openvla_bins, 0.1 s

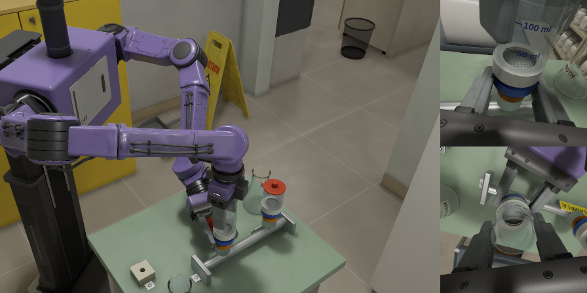R 11 159 1055, -3 79 61, 42 -54 72, 52. L 6 221 1108, 41 78 -47, -89 25 -38, 52. Base. Camera 955, 4 -79 -62

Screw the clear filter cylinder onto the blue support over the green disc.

128 129 129 128 128 128 126 128 128 128 128 128 128 115 128 128 128
